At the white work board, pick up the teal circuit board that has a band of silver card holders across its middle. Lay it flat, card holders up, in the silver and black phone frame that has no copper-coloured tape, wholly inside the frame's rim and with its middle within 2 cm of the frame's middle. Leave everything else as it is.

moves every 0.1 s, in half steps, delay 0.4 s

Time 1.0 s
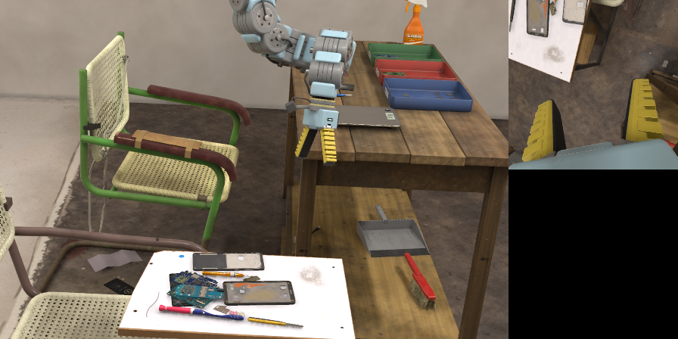C524 R546687691491595469450523584092e565638765

hold
B500496500
B500485500
B500471500
B500458500
B501449500
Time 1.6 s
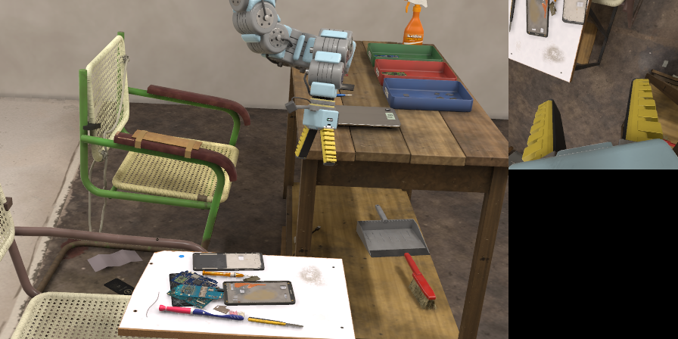C524 R546687691491595469450523584092e565638765

B501443500
B500441500
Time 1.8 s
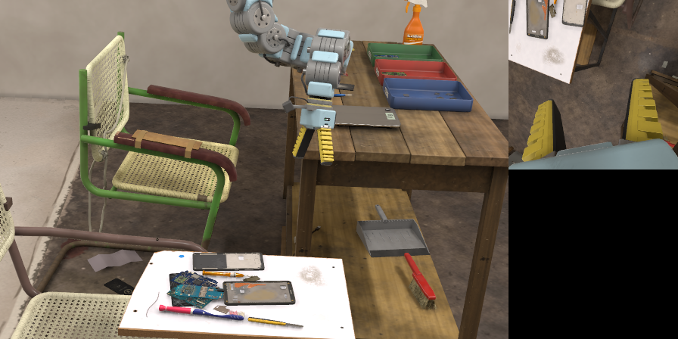C524 R540687691491595469450523584092e559638765

B500442500
B501448500
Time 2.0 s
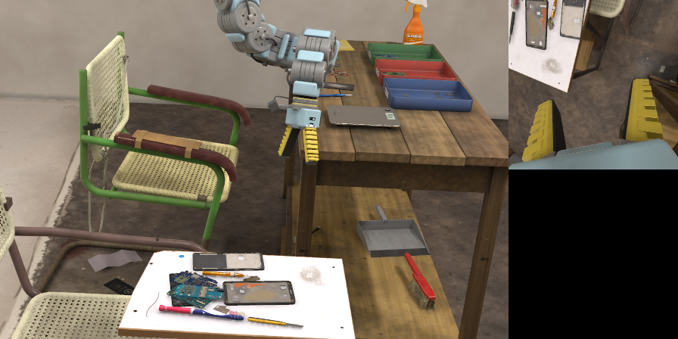C524 R529687691491595469450522584092e548638766

B501457500
B500470500
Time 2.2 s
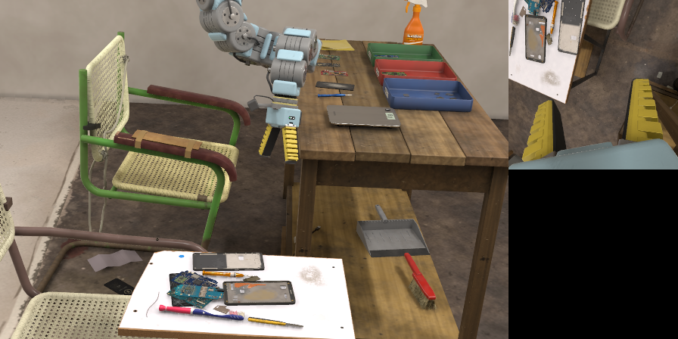C524 R515687692491595469450522584092e535638766

B500484500
hold
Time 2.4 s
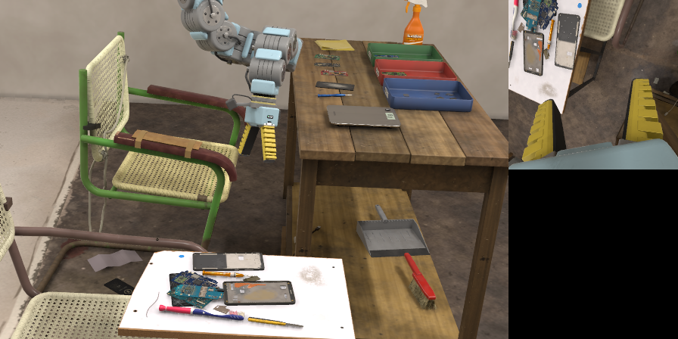C524 R503687692491595469450522584092e523638766

hold
hold
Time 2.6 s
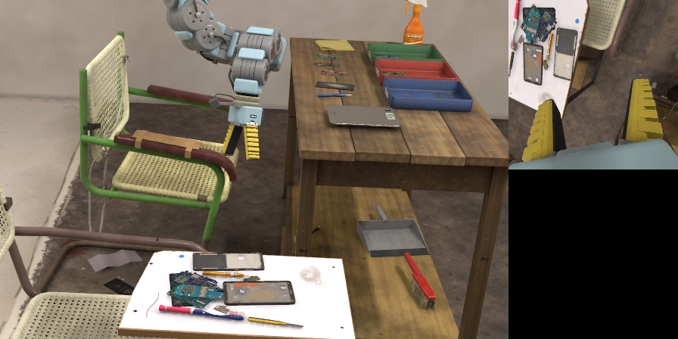C524 R495687692491595469450522584092e515638766

hold
hold
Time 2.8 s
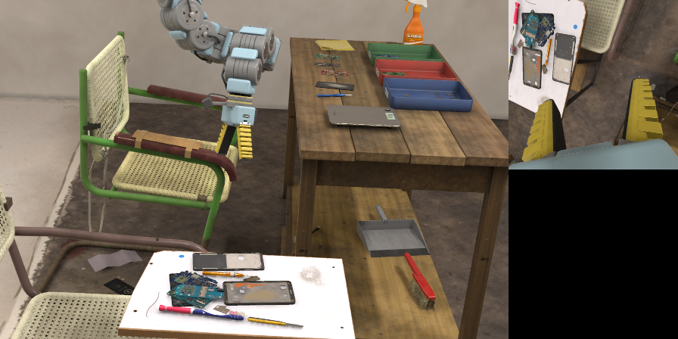C524 R494687692491595469450523584092e514637767

hold
R498498490497508497500e494512492
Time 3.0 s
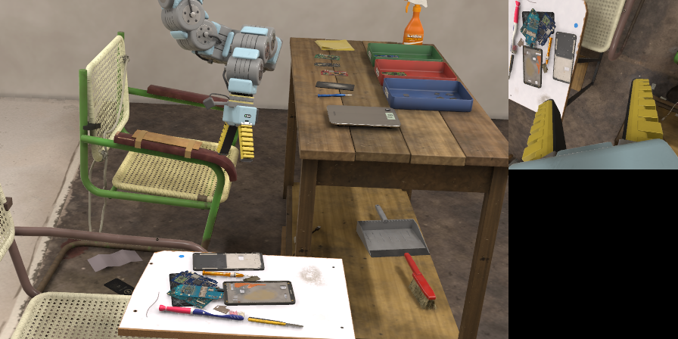C524 R495687692491595469450523584092e514638766

R495496478494518492500e488518483
R490494463491530484500e488506477
R489492450486540478500e485506470
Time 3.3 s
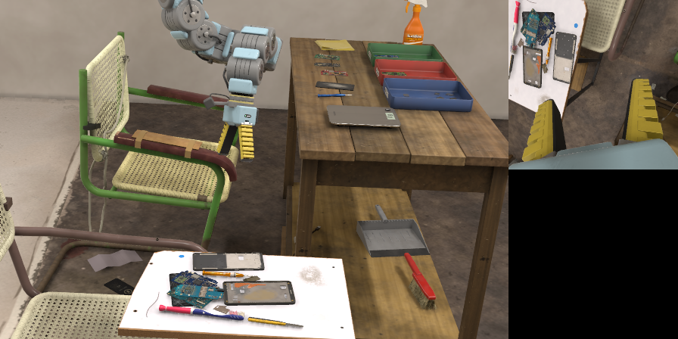C524 R495687692491595469450523584092e515638766

R487488440483548470500e482504464
R485486435482554464500e479502461
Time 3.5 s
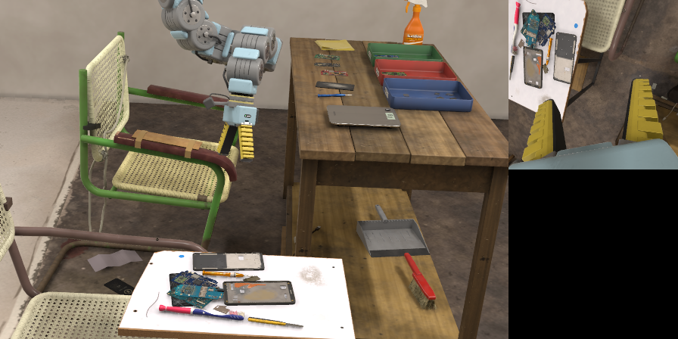C524 R495687691491594468454525585092e513640765

R485486430483558461500e475504458
R483486431484558459500e471508458
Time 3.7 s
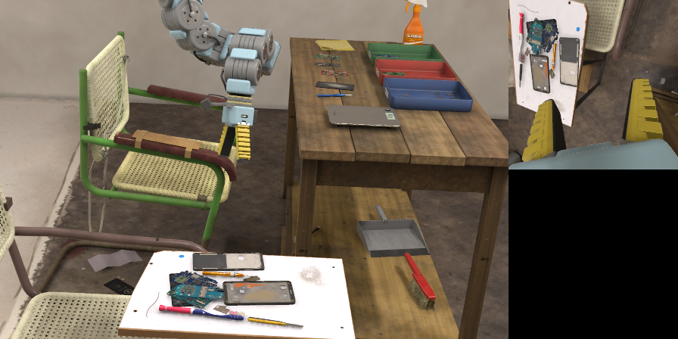C524 R494686686493594465467531589092e512640761

R482484434487556455500e468508457
R484484437490554452500e468502457
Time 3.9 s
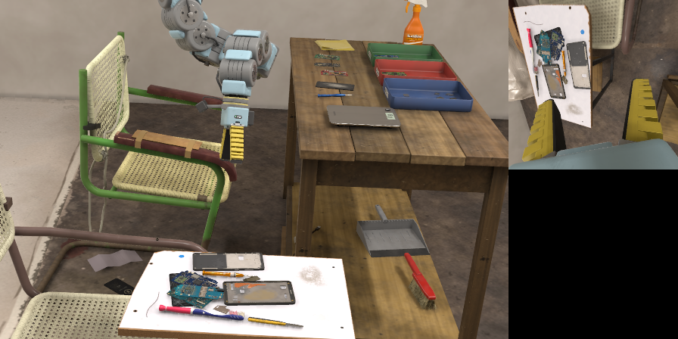C524 R492685679497592460489539591092e509640757

R486484438492554451500e468502457
R487486440496552450500e466500458
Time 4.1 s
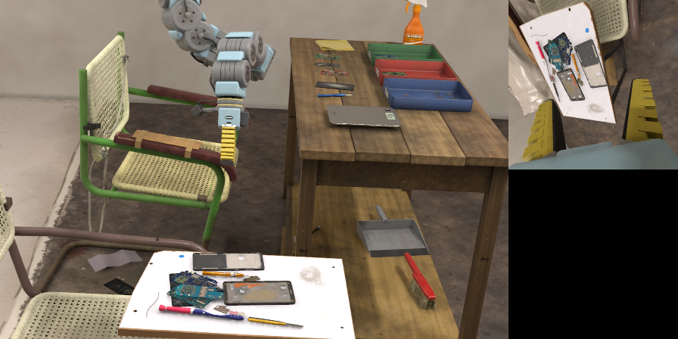C524 R490683672501589455516544588092e506641752

R486486443499550448500e460504454
R487484445501548447500e459504455
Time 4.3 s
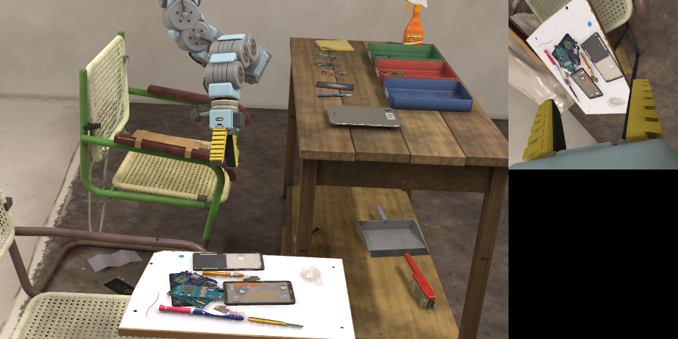C524 R488682664506587451541543580092e503641747

R485486445505548446500e456502454
R487486449508548444500e453504453
